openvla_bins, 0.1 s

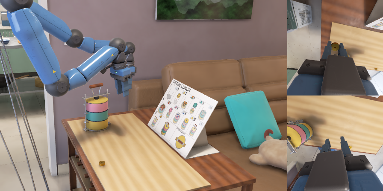R -98 -15 1546, 8 92 39, 68 24 -69, 35. L -92 -56 1939, -3 95 31, 41 29 -86, 25. Base. Camera 1539, 3 -95 -31

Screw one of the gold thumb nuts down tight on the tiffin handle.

128 128 128 128 128 128 96 126 128 124 128 121 126 49 128 128 128
